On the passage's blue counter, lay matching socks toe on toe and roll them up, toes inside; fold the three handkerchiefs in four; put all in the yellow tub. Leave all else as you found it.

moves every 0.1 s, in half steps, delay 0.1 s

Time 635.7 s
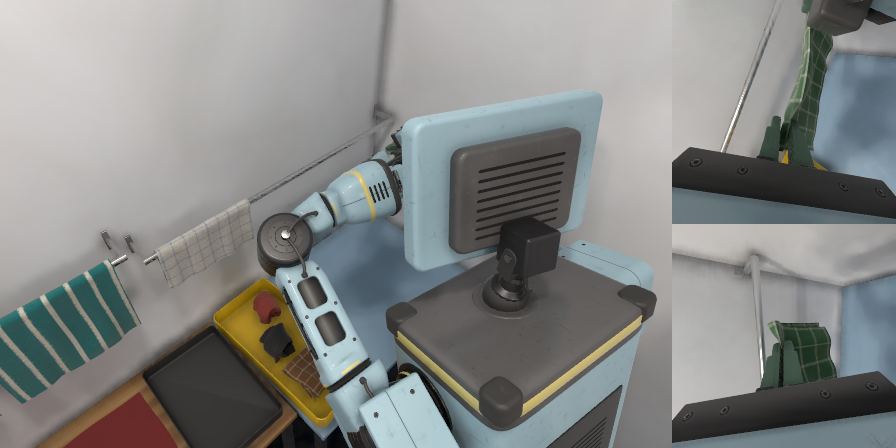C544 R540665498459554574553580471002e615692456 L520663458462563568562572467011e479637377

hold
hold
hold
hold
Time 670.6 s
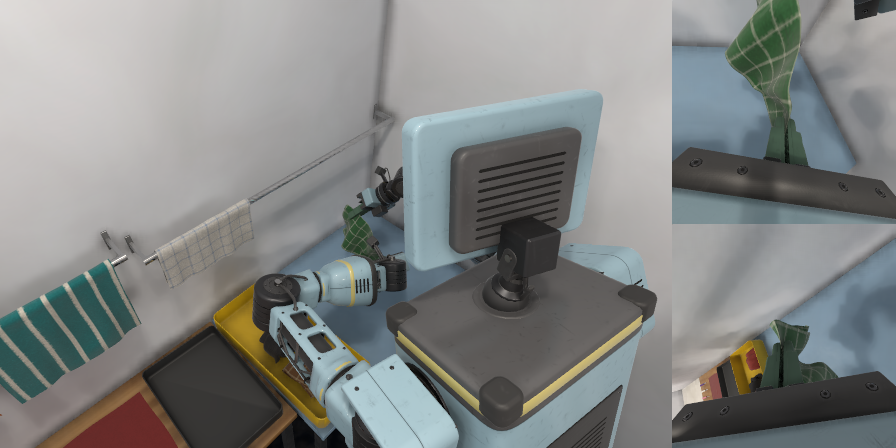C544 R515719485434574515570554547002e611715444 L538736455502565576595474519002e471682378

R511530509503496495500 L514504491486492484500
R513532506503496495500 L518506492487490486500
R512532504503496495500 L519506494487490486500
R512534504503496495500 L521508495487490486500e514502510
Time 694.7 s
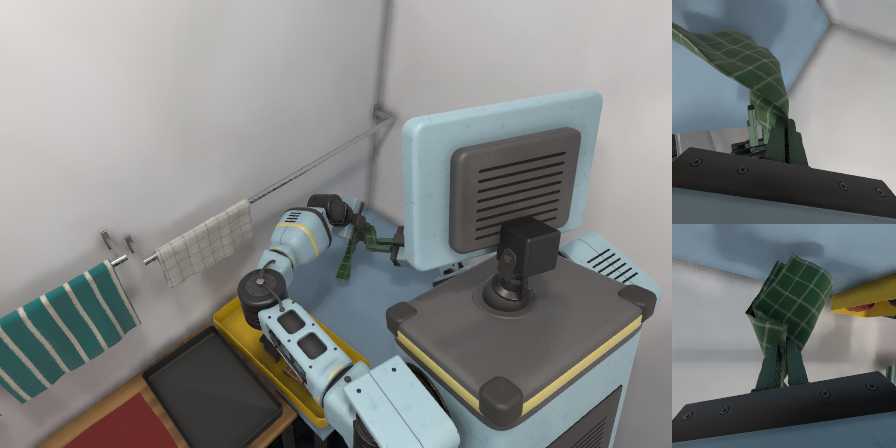C544 R531731468415535539470530409009e609750386 L525716470555572543529436571002e466675375

R500500500500500500497
hold
hold
R500500500500500500505
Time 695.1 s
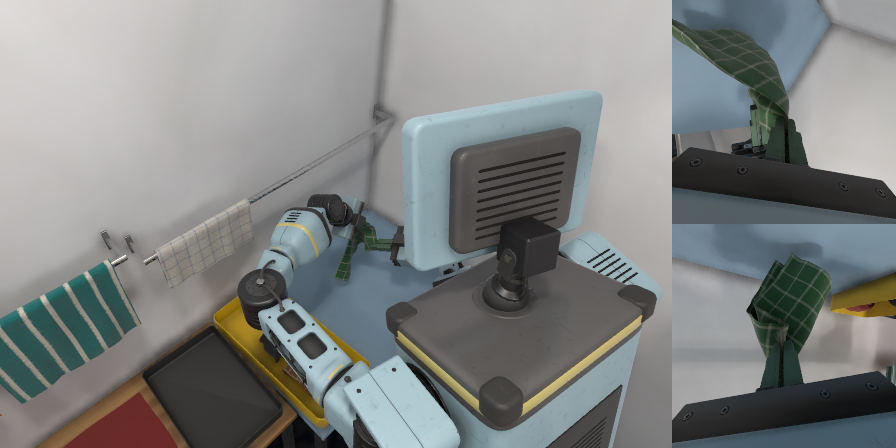C544 R531731468415535539470530409002e609750386 L525716470555572543529436571002e466675375

hold
hold
hold
hold
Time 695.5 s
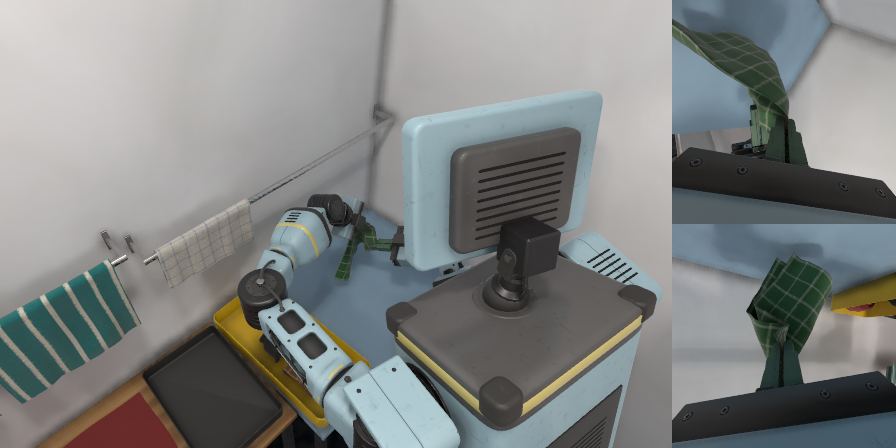C544 R531731468415535539470530409002e609750386 L525716470555572543529436571002e466675375

hold
hold
hold
R505496496506498492500 L499498492501500504500
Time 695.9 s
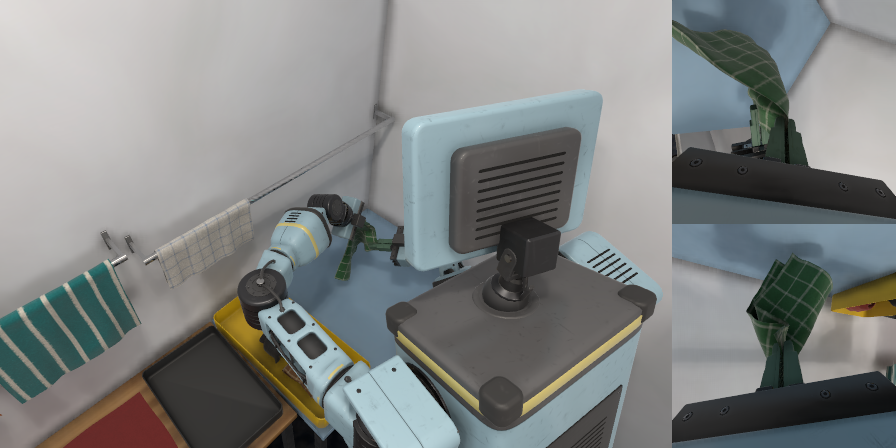C544 R531731468415535539470530409002e609750386 L525716470555572543529436571002e466675375

R508492493514496485500 L499496484502502506500
R510490492515494482500 L497494480504504505500
R508492491515494482500 L497494480502504506500
R508490491516496484500e505500509 L498494482502504506500
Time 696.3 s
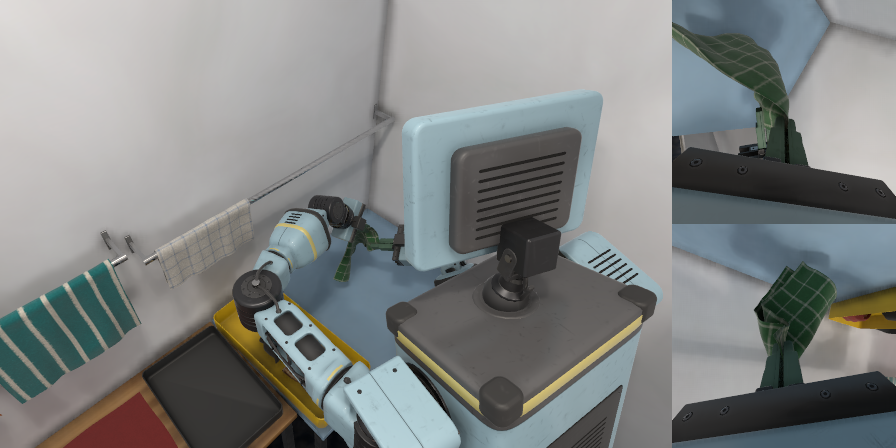C544 R532729467418540540477540412002e610750388 L525715467553573544532435569002e464674374

R508490493516496484500e505500509 L498494482502504506500
R508490493515494482500e507498515 L497496480504504505500
R508488493515494482500 L498496482504504505500
R508490493516496484500 L498498482502502506500
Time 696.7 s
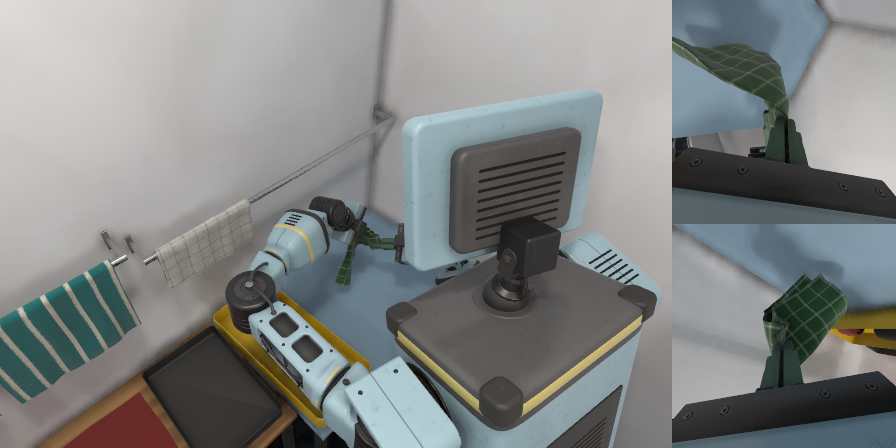C544 R534727465422545542486553416002e612750391 L525714463551574544537435567002e461672371

R508492493516496484500 L498498482502502506500
R508488491515494482500 L498496482504504505500
R508488493515494482500 L498496482504504505500
R506490494515496482500 L498498482502504506500
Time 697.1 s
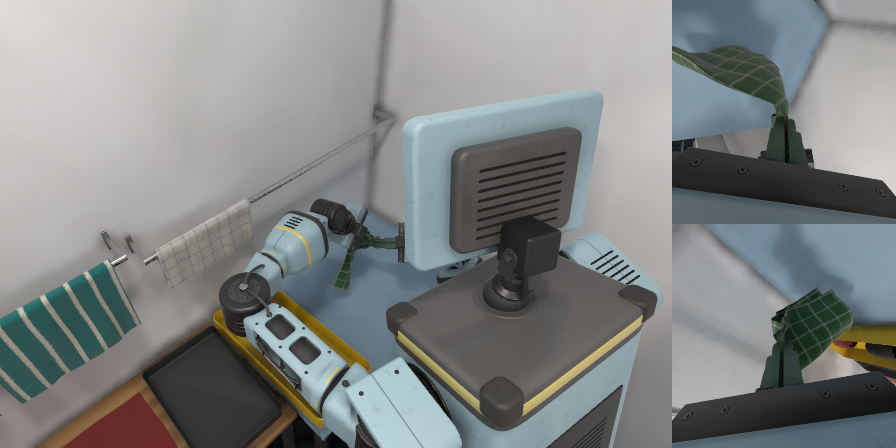C544 R535725463426550545496563423002e614749395 L524714459549575544541435564002e459670369

R506490494515496482500 L499500479502504506500
R506490494513492483500 L497500480504504505500
R506488492512490485500 L498500482
R506488492511490483500 L498500482504502505500
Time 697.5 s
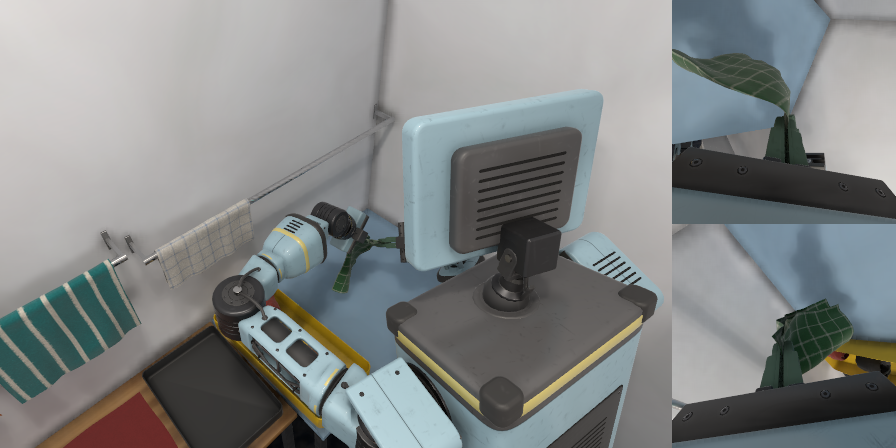C544 R537723462431554547508571430002e616748400 L524713455548576545545435562002e457669366

R505490490511490483500e497494522 L497502480504504505500
R503488490511490483500 L498500482504504505500
R501490489511490483500 L496500482504502505500
R501488489511490483500 L495498480504502507500
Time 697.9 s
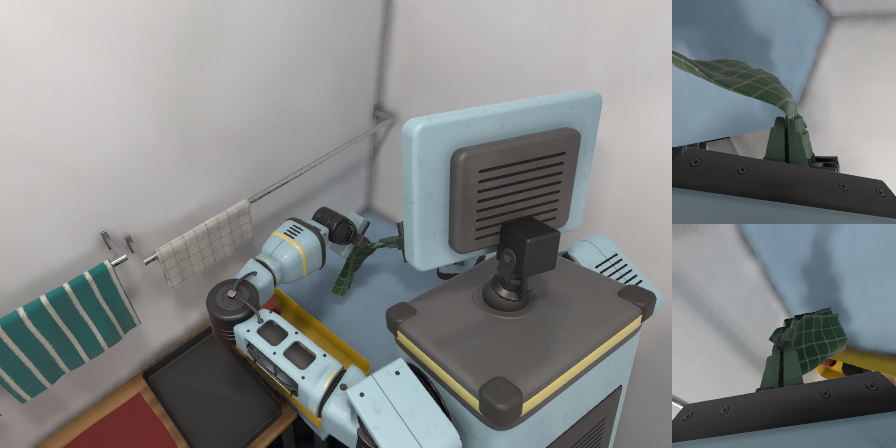C544 R537720460434559547522575437002e615747405 L524713451546576546548435559002e454668363

R501490489509490484500 L497502480504504505500
R501488489511490483500 L497502480504504505500
R500488487511490483500 L495504480504504505500e491490486
R500488487511490483500 L495504480504502507500
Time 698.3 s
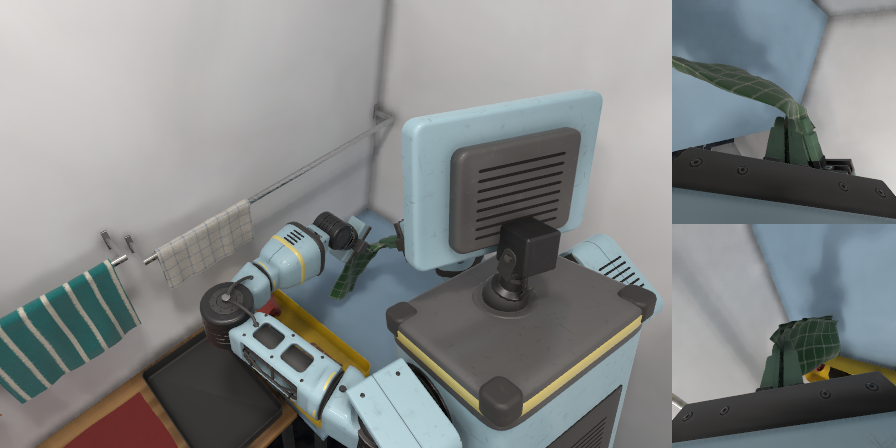C544 R537718457438562547535576446002e615744411 L523714447544576548552435555002e452667360

R498488488511490483500 L495504480504502507505
R499488490511490483500 L495506479502504506500
R499488490509490484500 L495506480502504506500
R500492494505494490500 L496504487
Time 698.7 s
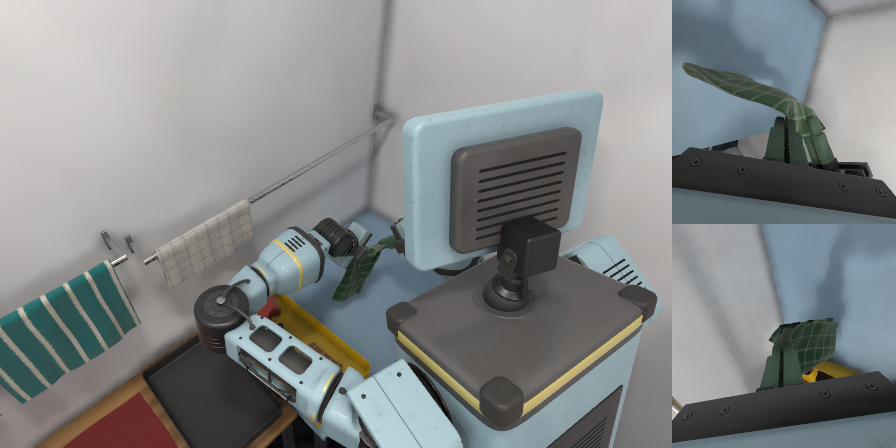C544 R536715454442566548548575455002e613741416 L523714443543576549556435552002e450666358

hold
hold
hold
hold
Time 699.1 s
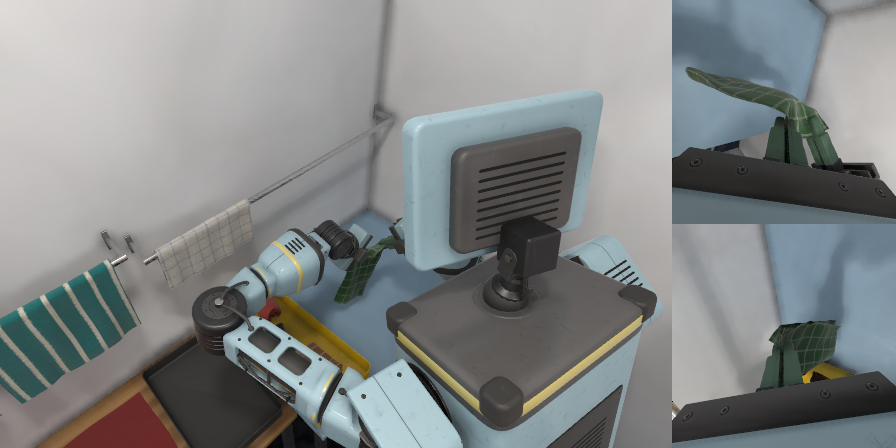C544 R536715453443567547552574457002e612740418 L523714442542576550556435551002e450666357

hold
hold
hold
hold
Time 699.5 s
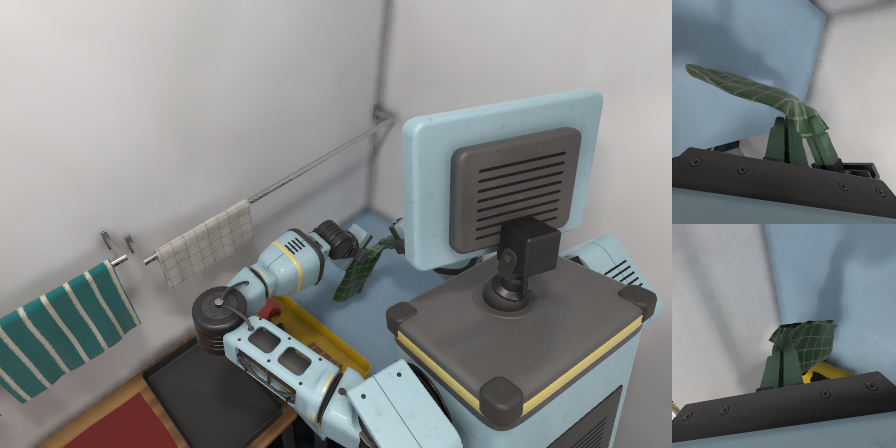C544 R536715453443567547552574457002e612740418 L523714442542576550556435551002e450666357

hold
hold
hold
hold
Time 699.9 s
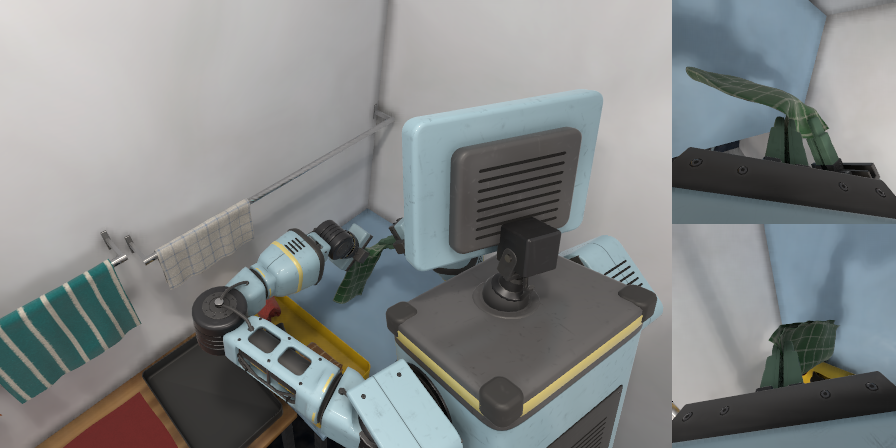C544 R536715453443567547552574457002e612740418 L523714442542576550556435551002e450666357

hold
hold
hold
hold
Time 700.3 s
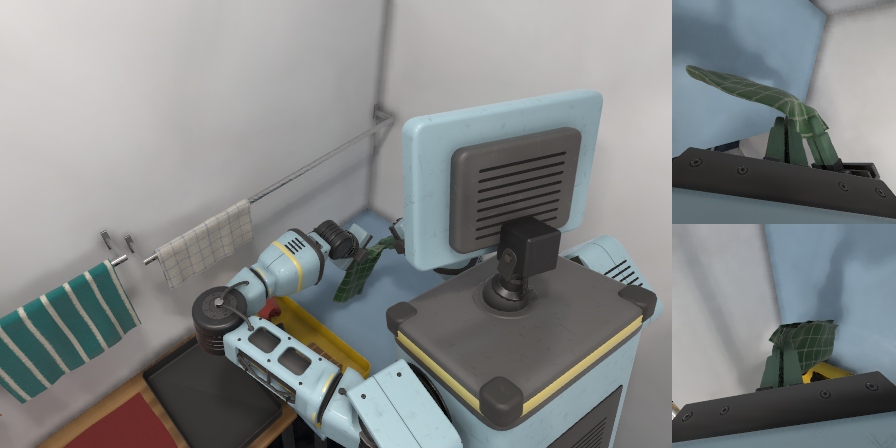C544 R536715453443567547552574457002e612740418 L523714442542576550556435551002e450666357

hold
R501494502503502501500 L497506499497502499500
R498490501503504503500 L497508499495504497500
R496488501501506504500 L497510499495506497500
R494488502501506504500 L500508500495506497500
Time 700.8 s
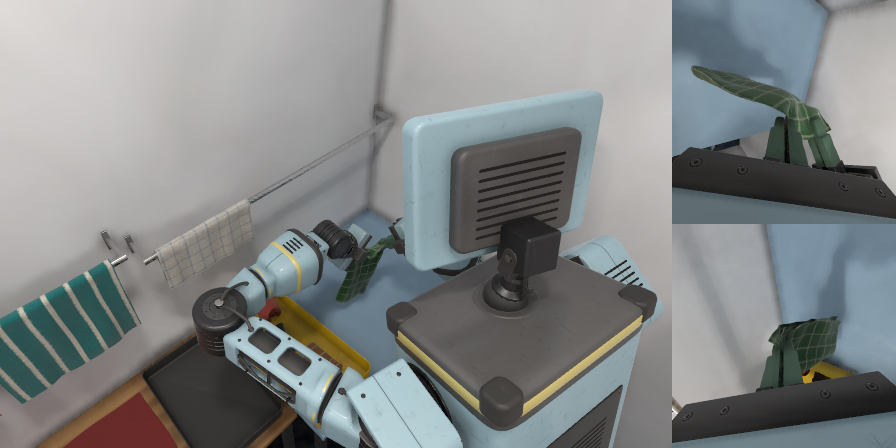C544 R536714453443566549550575457002e612740418 L523715442544576548556435551002e450667357

R494488502503506503500 L500510500493506498500
R496488501 L500510500493504498500
R498492501501504502500 L499508498
L497506499498502501500
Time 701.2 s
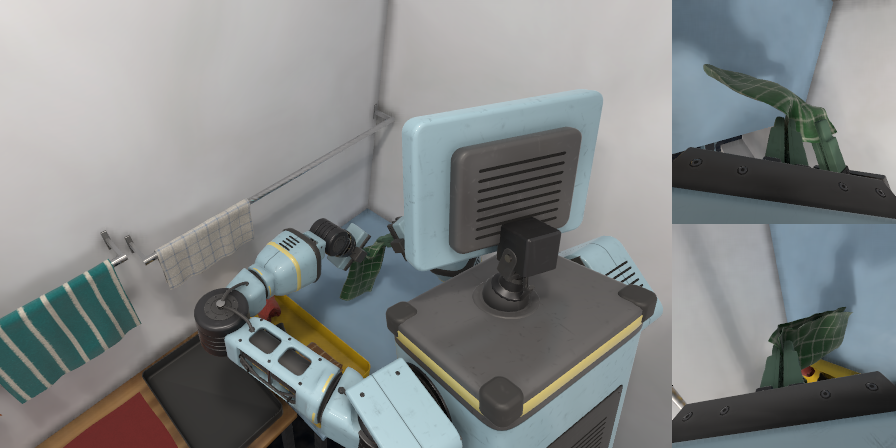C544 R535712453444565552548576457002e610739418 L523716442548576544556435551002e450668357

hold
hold
hold
hold
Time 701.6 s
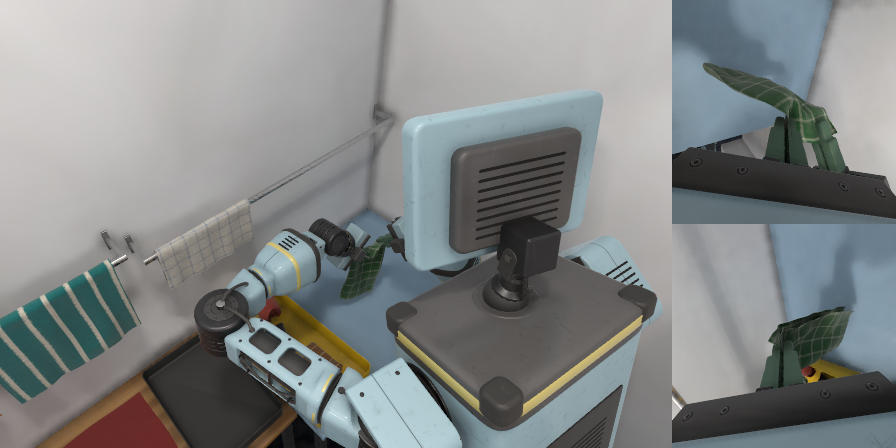C544 R534712453444565552548576456002e609739418 L523716442548576544556435551002e450669357

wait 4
R503498501501500502500 L499506496
R509504495501496502500 L506510492500498500500
R516512486499490503500 L513516487504498499500
R516516486499488503500 L514520487506498500500
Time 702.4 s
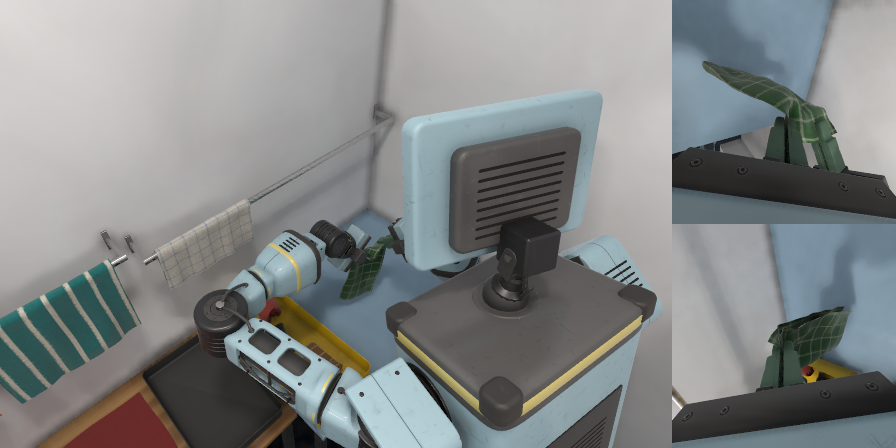C544 R535712452444564552548576457002e611740418 L524716442548576544556435551002e450669357

R513518489500488500500e528514484 L513518489506496500500
R510518492500488500500e525512487 L508518493506496498500
R505516496498488501500 L503518497506498498500
R500516500498492501500 L500518500504498499500e496506495
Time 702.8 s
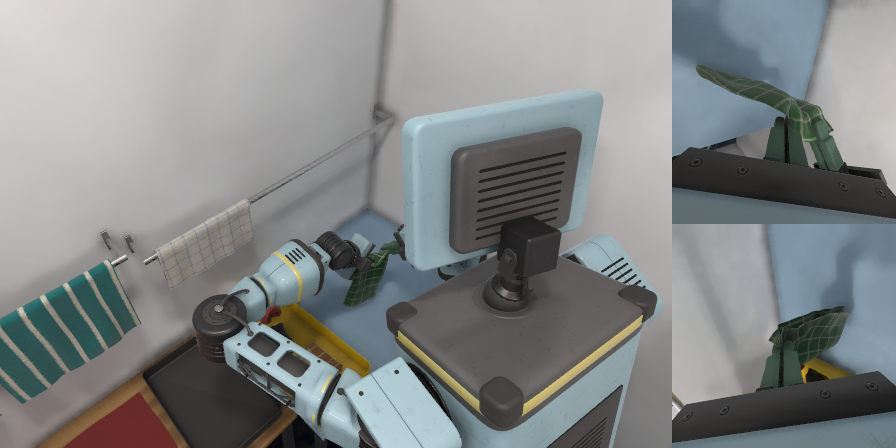C544 R538717450439564546552576462002e617742415 L527720440548572550554431548002e449671356

R496516506 L496516506504496501500
R491518510499500498500 L491516510
R487516513 L486518513503496501500
R484514516497500499500 L482516517504496501500
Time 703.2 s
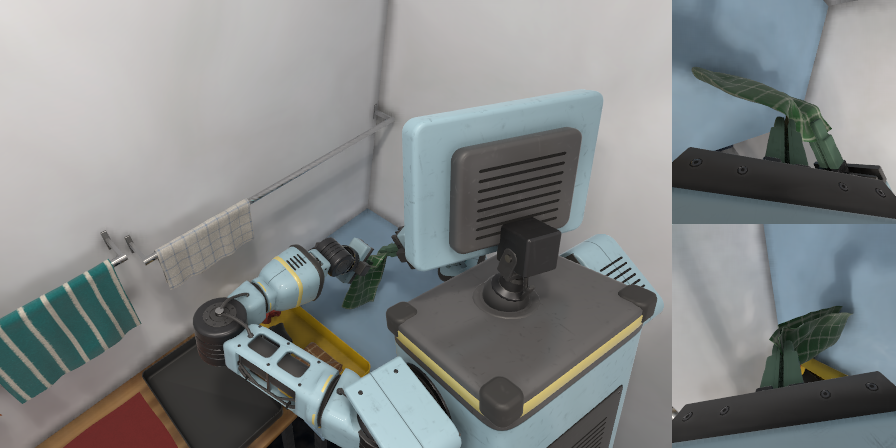C544 R536720451438565544554576463002e619743414 L525723441547571553553430548002e449673355

R481516519497500499500 L481518519504496501500
R481514519499500498500 L481518519504496501500
R483514518499500498500 L481518519
R483516518 L483516518503498501500
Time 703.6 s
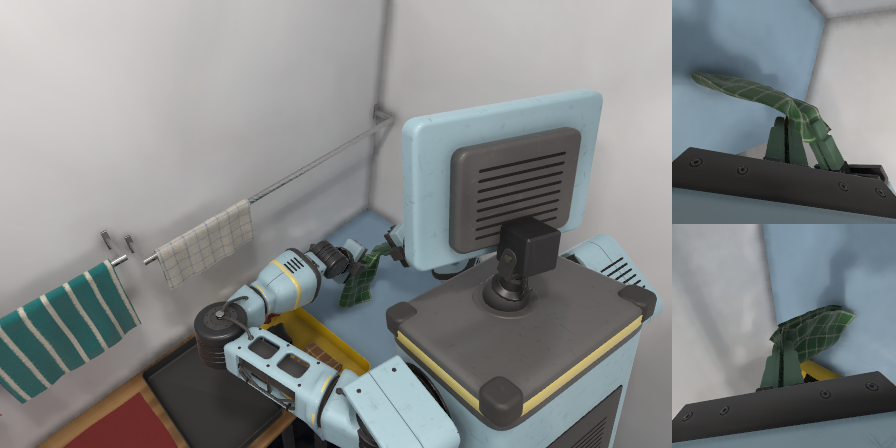C544 R532724455439567543555575462002e618742415 L522727445546569556551428547002e449676355

R483518518497500499500 L483518518503498503500
R483516518499500496500 L483518518
R483516518499500496500 L481518519501498502500
R481518519 L479518520501496502500e504504505
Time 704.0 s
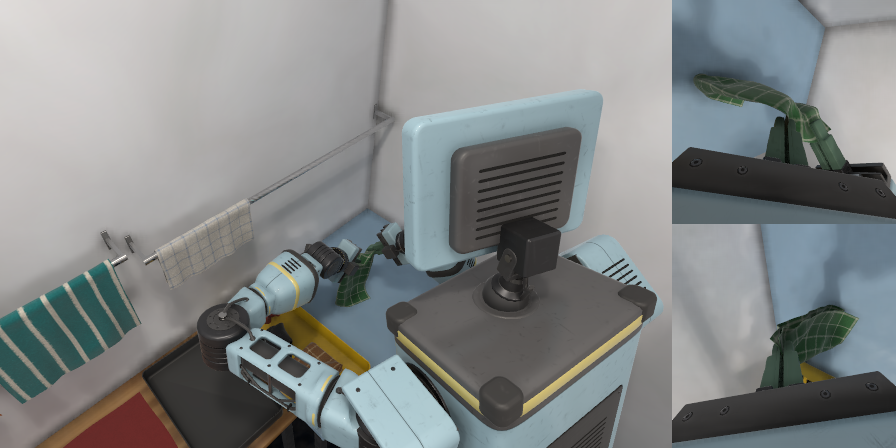C544 R529727459440568542556573461002e616741417 L518731449544569558552428546002e450678356

R481518519497500499500 L481520519503496501500e504504505
R481518519 L481518519
R481518519499500496500 L481520519501498502500
R481518519499500496500 L480518522501498502500
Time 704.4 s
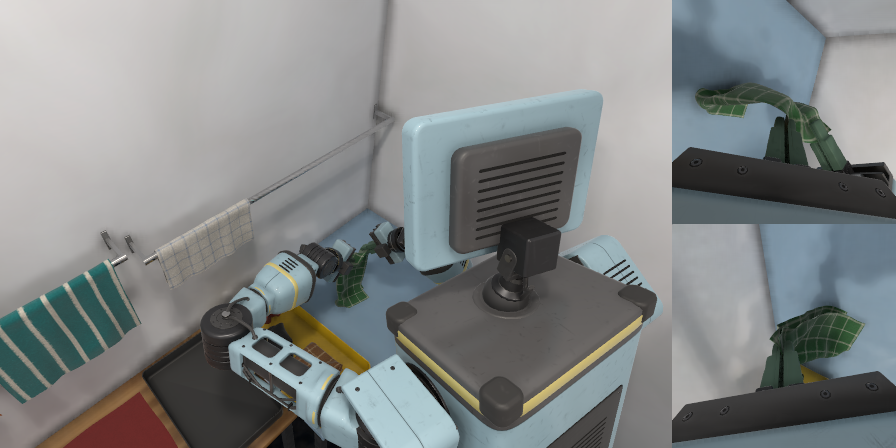C544 R525732463441570541557572460002e614740418 L514735453542568559551428547002e451679357

R482516521 L480516522503498501500
R482516521497498499500e484496503 L479516520503498501500
R481516519497498497500 L479516520
R481514519 L481516519501498502500
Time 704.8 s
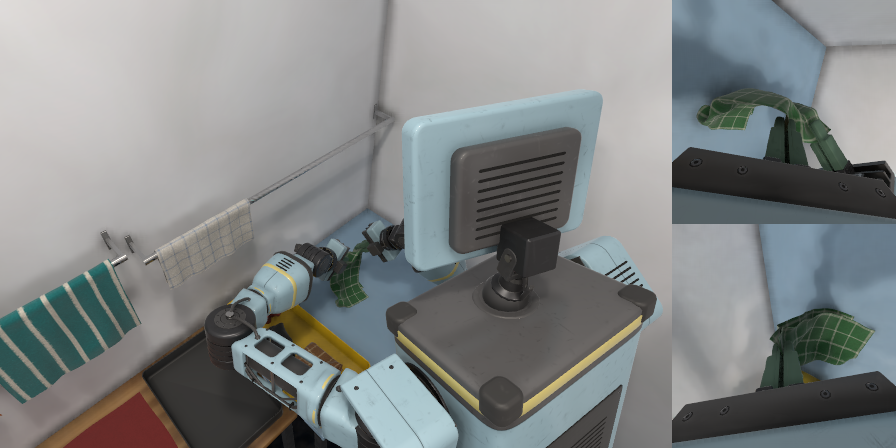C544 R520735468442571540559570459002e611739419 L509739458541568561551428546002e452682358

R481512519499500498500 L482514521
R481514519499500496500 L481516519
R482514521 L479516520
R482514521499500498500 L479514520
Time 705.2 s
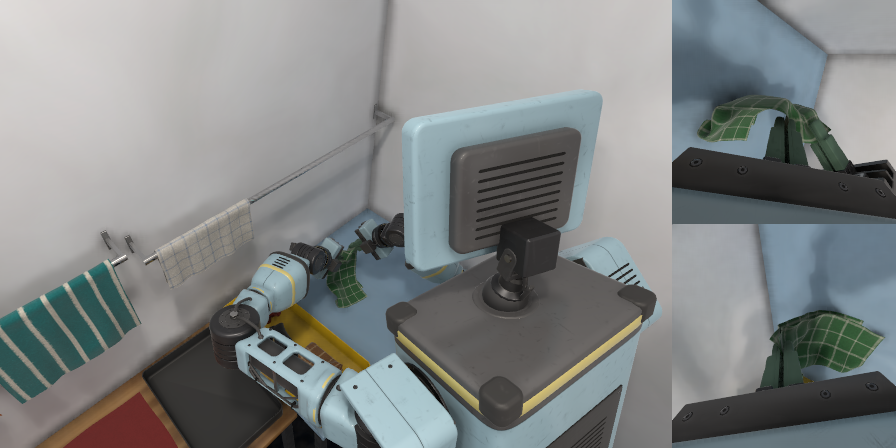C544 R516738472444573539560568458002e607737421 L505742462540568561551428547002e454684360

R481514519497500499500 L482514521
R481512519497500497500 L482514521e510508511
R482510521 L480512522e512508511
R482512521499500498500 L479512520e511512509
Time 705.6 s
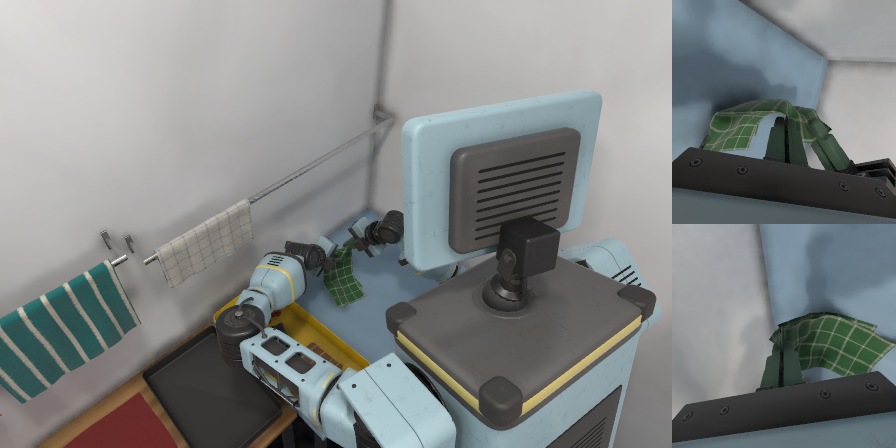C544 R513741476445575538561567457002e604735423 L502745466540568561551428547002e456687362

R481510519499500498500 L481512519e511514509
R481512519497500497500 L481514519e514516510
R483508518 L481508519e514512510
R489506512 L489506512e509506508
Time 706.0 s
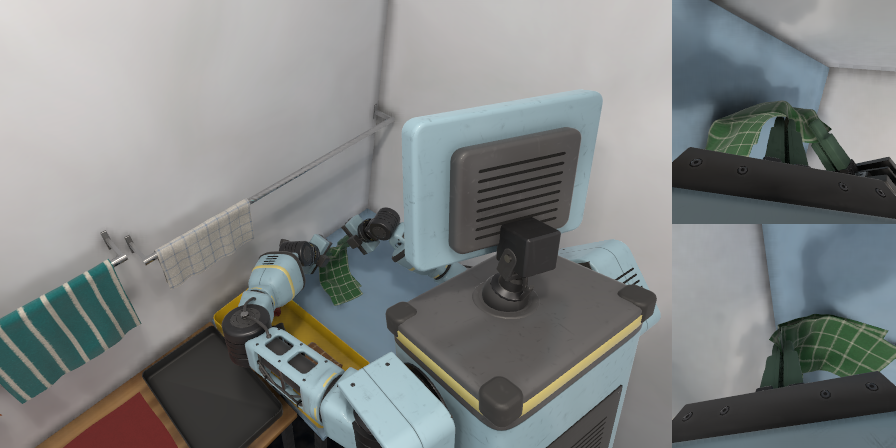C544 R508744481447576537563565456002e600731425 L497747471540568561551428547002e458690364

hold
L498500501
hold
hold
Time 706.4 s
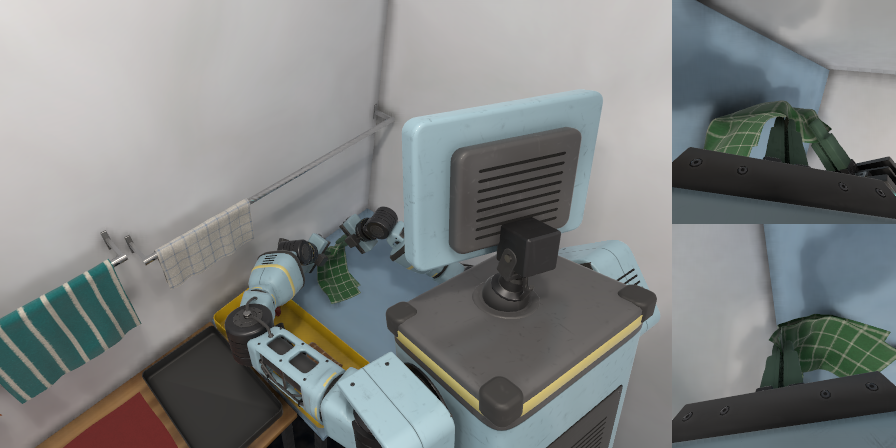C544 R507744482447576537563565456002e598730425 L496748472540568561552428547002e460691365

hold
L500500500
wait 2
R503490497500502500500 L503490497498500494500
R508480491503504501500 L508478491496500487500
